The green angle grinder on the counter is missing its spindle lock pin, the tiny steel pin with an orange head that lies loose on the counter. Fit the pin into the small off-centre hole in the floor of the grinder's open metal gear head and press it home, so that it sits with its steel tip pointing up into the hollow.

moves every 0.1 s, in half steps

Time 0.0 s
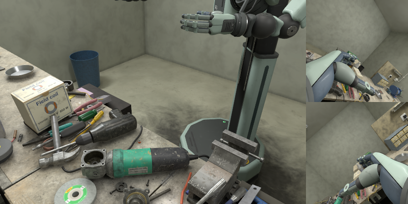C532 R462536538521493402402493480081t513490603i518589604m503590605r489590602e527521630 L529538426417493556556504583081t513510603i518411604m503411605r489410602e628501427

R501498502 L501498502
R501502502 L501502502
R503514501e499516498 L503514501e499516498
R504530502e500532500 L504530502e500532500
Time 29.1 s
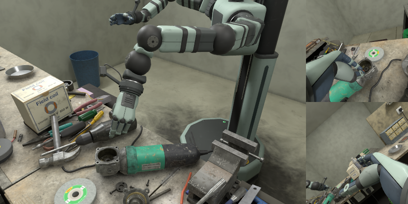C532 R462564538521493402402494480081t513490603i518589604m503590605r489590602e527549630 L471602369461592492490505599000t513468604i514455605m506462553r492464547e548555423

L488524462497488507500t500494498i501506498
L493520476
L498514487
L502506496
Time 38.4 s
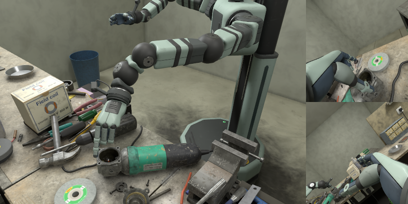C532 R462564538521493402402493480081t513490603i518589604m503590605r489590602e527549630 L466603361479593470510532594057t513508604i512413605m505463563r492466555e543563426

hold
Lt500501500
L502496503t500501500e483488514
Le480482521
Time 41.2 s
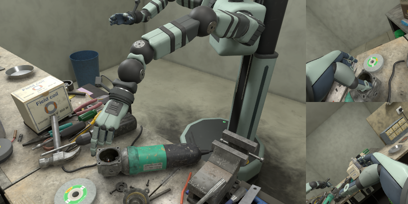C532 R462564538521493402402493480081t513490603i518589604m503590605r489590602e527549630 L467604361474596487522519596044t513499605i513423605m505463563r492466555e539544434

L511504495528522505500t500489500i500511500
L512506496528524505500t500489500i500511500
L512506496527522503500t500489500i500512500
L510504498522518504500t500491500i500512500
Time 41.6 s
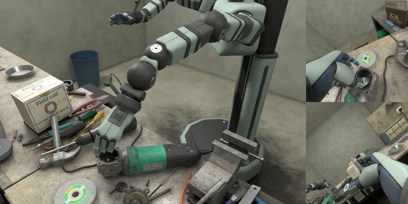C532 R462564538521493402402493480081t513490603i518589604m503590605r489590602e527549630 L469605360471595512537500593024t513486605i513436605m505463563r492466555e545548427

L509502499517514503500t500492500i500512500
L510502500509508503500t500491500i501510500
L510502500t500490500i500505500
Lt500499499
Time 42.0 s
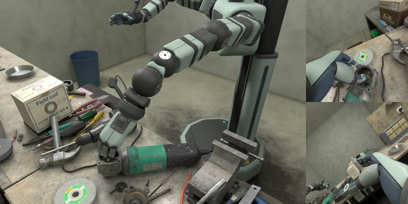C532 R462564538521493402402494480081t513490603i518589604m503590605r489590602e527549630 L470606360471593522543493590010t513478605i513447605m505463563r492466555e546553425

Lt500495498i501507498m500500498r500500499
Lt500499500i500502500m500500499r500500501
Lt500499500i500501500r500500501
Lt500496499i500503499m500500499r500500499
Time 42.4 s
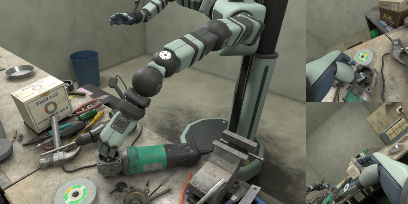C532 R462564538521493402402493480081t513490603i518589604m503590605r489590602e527549630 L470606360470593522543493590003t513473604i513451605m505463561r492466556e546553425

Lt500501500i500499500m500501500r500500499
L503502505t500498501m500500501
L506508505t500499500i500501500m500500501
L507514507t501494498i501506498m500500498r500500498
L507518507t500499500i500499501m500500501r500500501
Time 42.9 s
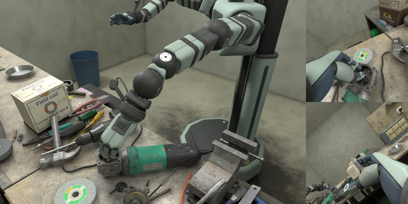C532 R462564538521493402402493480081t513490603i518589604m503590605r489590602e527549630 L471609360470593522543493590000t513471604i514453604m505463562r492466555e547552425

L506518505m500500501
L505516504
L504512502
L502508503
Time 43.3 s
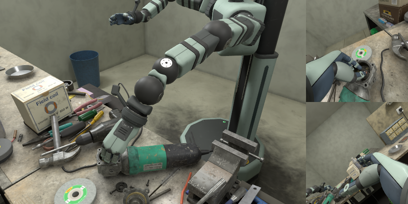C532 R462564538521493402402493480081t513490603i518589604m503590605r489590602e527549630 L471613361470593522543493590002t513471604i513450606m505463563r492466556e547553424

L502504503
hold
hold
hold
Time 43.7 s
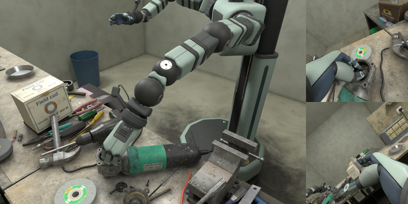C532 R462564538521493402402493480081t513490603i518589604m503590605r489590602e527549630 L471614361470593521543493590002t513471604i513450606m505463563r492466556e547554424

L501500504503502498500
L497502507505502497500
L497506509505500497500
L498506508503500498500
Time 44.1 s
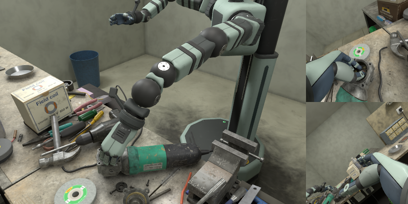C532 R462564538521493402402494480081t513490603i518589604m503590605r489590602e527549630 L470614361472593524544490589002t513471604i513450606m505463563r492466556e545558425

L502506506
L502504503
hold
Li499498500
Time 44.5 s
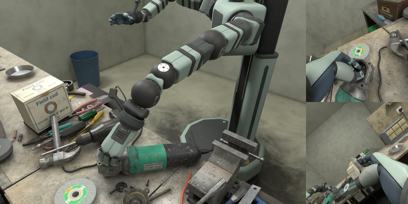C532 R462564538521493402402493480081t513490603i518589604m503590605r489590602e527549630 L470615361473593524544489589001t513471604i514452606m505464562r492466556e544560426

hold
L503502505i499497500
Li499496500
hold
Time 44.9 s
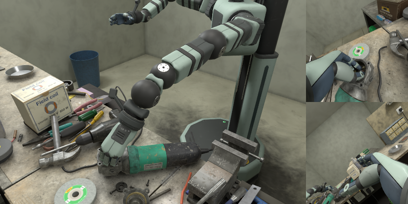C532 R462564538521493402402493480081t513490603i518589604m503590605r489590602e527549630 L470615361473593524544489589001t513471604i513452605m505463563r492466556e544560425

Lm499500499
Li499495501
hold
Lt500501500i499494501
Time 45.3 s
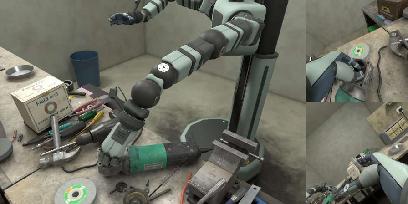C532 R462564538521493402402493480081t513490603i518589604m503590605r489590602e527549630 L470615362473593525544489589001t513471604i513452605m505463562r492466556e544560425

hold
hold
Lt499502501i498493502
hold
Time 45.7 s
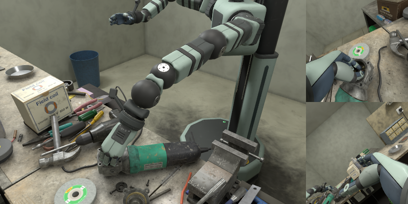C532 R462564538521493402402493480081t513490603i518589604m503590605r489590602e527549630 L470615362473593525544489589001t513470604i513451605m505463562r492466556e544560425

Lt499503501
Li499494501
hold
hold
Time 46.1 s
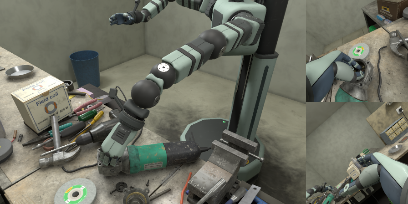C532 R462564538521493402402493480081t513490603i518589604m503590605r489590602e527549630 L470615362473593525544489589002t513471605i513450606m505463562r492466556e544560425

Lt499503500
hold
hold
hold
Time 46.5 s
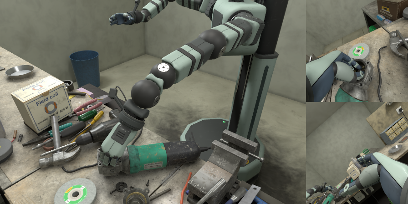C532 R462564538521493402402493480081t513490603i518589604m503590605r489590602e527549630 L470615362473593525544489589001t513470604i513450605m505463562r492466556e544560425

Lt499504500
hold
Lt499505501
hold
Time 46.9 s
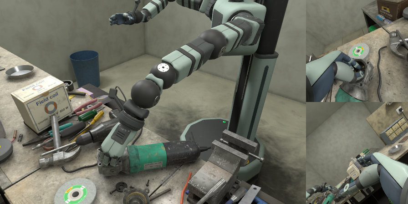C532 R462564538521493402402493480081t513490603i518589604m503590605r489590602e527549630 L470615362473593525544489589001t513470604i513450605m505463562r492466556e544560425

hold
hold
Lt498506501
hold
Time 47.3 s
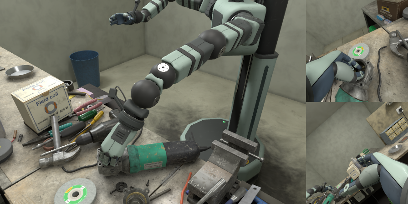C532 R462564538521493402402493480081t513490603i518589604m503590605r489590602e527549630 L470615362473593525544489589001t513471604i513450605m505463562r492466556e544560426

hold
hold
Lt498506501
hold
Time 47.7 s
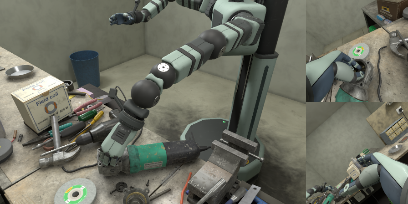C532 R462564538521493402402493480081t513490603i518589604m503590605r489590602e527549630 L470615362473593525544489589001t513471604i513450605m505463562r492466556e544560425

Lt498506501
hold
hold
Lt499506501
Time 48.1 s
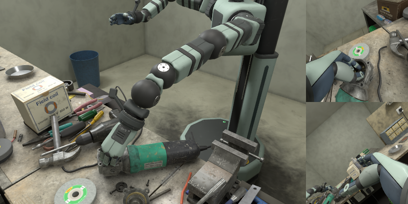C532 R462564538521493402402493480081t513490603i518589604m503590605r489590602e527549630 L470615362473593525544489589002t512472604i513451605m505463562r492466556e544560425

hold
Li499493501
hold
hold
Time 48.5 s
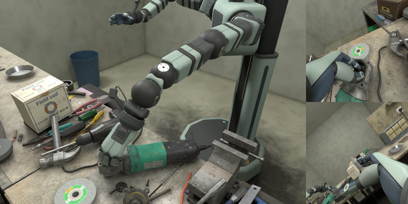C532 R462564538521493402402493480081t513490603i518589604m503590605r489590602e527549630 L470615362473593525544489589002t512472605i513451605m505463562r492466556e544560425

Li499492501
hold
hold
Li498491502
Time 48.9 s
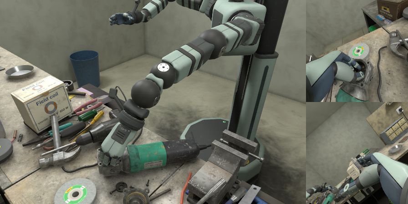C532 R462564538521493402402493480081t513490603i518589604m503590605r489590602e527549630 L470615362473593525544489589002t513472605i513452605m505463562r492466556e544560425

Li498490502
Lt499505501
hold
hold
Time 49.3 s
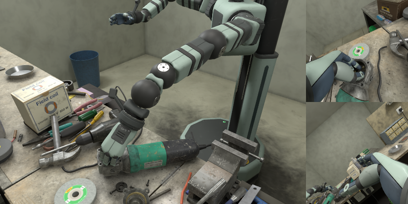C532 R462564538521493402402493480081t513490603i518589604m503590605r489590602e527549630 L470615362473593525544489589002t513472605i513450606m505463562r492466556e544560425

hold
hold
hold
Li498491501
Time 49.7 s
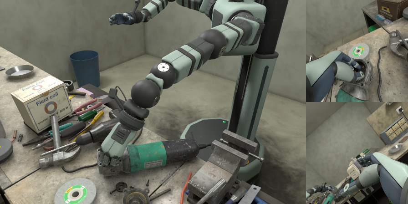C532 R462564538521493402402493480081t513490603i518589604m503590605r489590602e527549630 L470615362473593525544489589002t513472605i513450606m505463562r492466556e544560425

hold
hold
hold
Lt498505500
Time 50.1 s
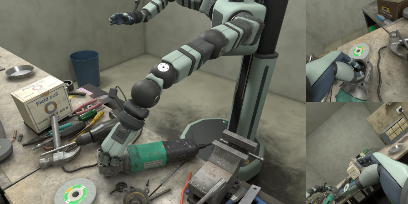C532 R462564538521493402402493480081t513490603i518589604m503590605r489590602e527549630 L470615362473593525544489589002t513472605i513450605m505463562r492466556e544560425

hold
hold
hold
hold
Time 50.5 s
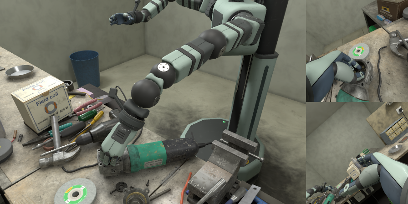C532 R462564538521493402402493480081t513490603i518589604m503590605r489590602e527549630 L470615362473593525544489589002t512472604i513450605m505463562r492466556e544560425

hold
hold
Lm501500500
Lt499503501
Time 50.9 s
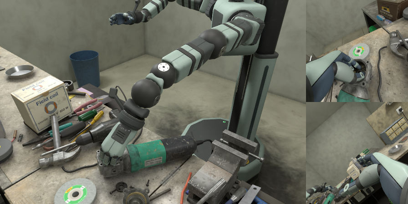C532 R462564538521493402402493480081t513490603i518589604m503590605r489590602e527549630 L470615362473593524544489589004t512473604i513449606m505463562r492466556e544560425

Li499492501m501500501
hold
Lt500503501
Lt500502501
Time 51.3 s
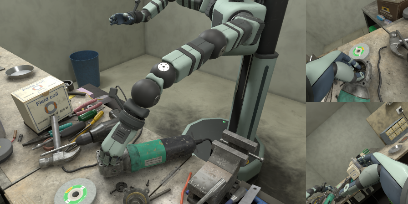C532 R462564538521493402402493480081t513490603i518589604m503590605r489590602e527549630 L470615362473593524544489589004t512473605i513448606m506463563r492466556e544560425

Li499494501
hold
hold
Li499495500m499500500
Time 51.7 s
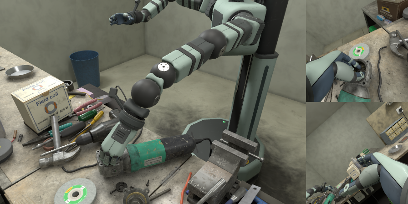C532 R462564538521493402402493480081t513490603i518589604m503590605r489590602e527549630 L470615362473593524544489589005t512473605i513448606m506463563r492466556e544560425

Li499496500
Lt499501499m499500499
hold
Li499496501
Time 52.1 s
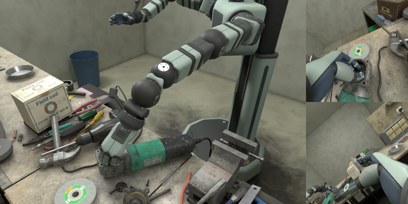C532 R462564538521493402402493480081t513490603i518589604m503590605r489590602e527549630 L470615362473593524544489589003t512472604i513449605m505463562r492466556e544560425

hold
L502502503502500499500t500497499i500502499m501500500r500500499
L502498503t501492498i501507498m501500498r500500498
L504494502t501491498i501508498m501500497
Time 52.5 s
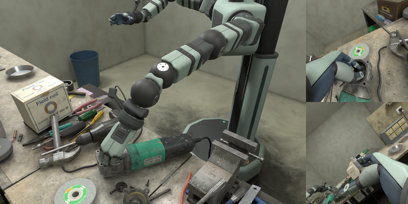C532 R462564538521493402402494480081t513490603i518589604m503590605r489590602e527549630 L470615362473593525543489589000t513468603i514453604m505463561r492466554e544560426

L504488502i501505498m500500497r500500497
L505482504i500503499m500500497
L503478505t499506502i499494502m500500503r500500502
L503474505m500501503
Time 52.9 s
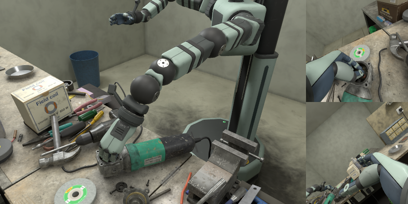C532 R462564538521493402402493480081t513490603i518589604m503590605r489590602e527549630 L470612361473593525544488589000t513467603i514453605m506463560r492466554e544558426

L503470505
L503470505m500500501
L505476504
L504482502
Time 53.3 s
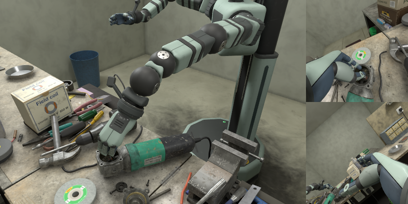C532 R462564538521493402402493480081t513490603i518589604m503590605r489590602e527549630 L470607362473593525544488589002t512471605i513450606m506464562r492466555e544555426

L504490502
L503494505
hold
hold
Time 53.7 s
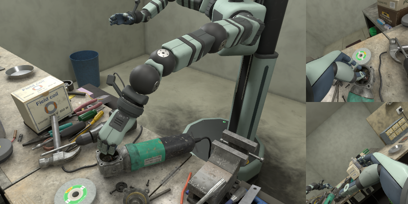C532 R462564538521493402402493480081t513490603i518589604m503590605r489590602e527549630 L470606362473593525544488589002t512471605i513450606m506464562r492466555e544555426

hold
Lt501500500
Lt512495499i499488501m499500505r500500501
Lt532482492i499466498m498491527r500501513
Lt541468480i502446488m496455543r497479540
Lt532457468i509443477m497418526r494436540
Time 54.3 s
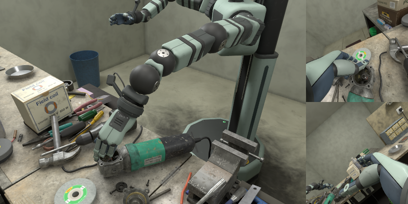C532 R462564538521493402402493480081t513490603i518589604m503590605r489590602e527549630 L470606362473593525544488589012t548452595i513410602m503444599r491462582e544555426

Lt507455462i506463480m497416498r494417517
Lt496469473i507483487m502445480r496432493
Lt491484487i504495495m502487492
Lt495497498i500506506m502505504r500490492
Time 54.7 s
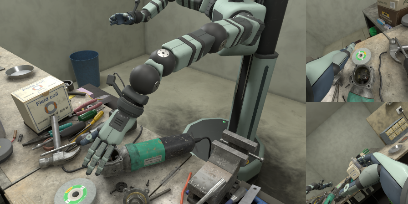C532 R462564538521493402402493480081t513490603i518589604m503590605r489590602e527549630 L470606362473593525544488589022t551415563i521383585m503376590r485384588e544555426

Lt496511508i494531520m500539517r501516509
Lt491524511i493559522m501574500r503559510
Lt482535508i495564514m502576473r506580483
Lt473537498i499550502m502551460r506565462
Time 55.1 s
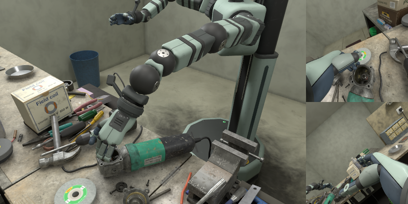C532 R462564538521493402402493480081t513490603i518589604m503590605r489590602e527549630 L470606362473593525544488589000t540433574i514433608m504445596r488437598e544555426

Lt479528495i501527496r504530459
Lt487515495i500510498
Lt495506498i500504499m500501494
L502498503498498501500t498504498r500500497
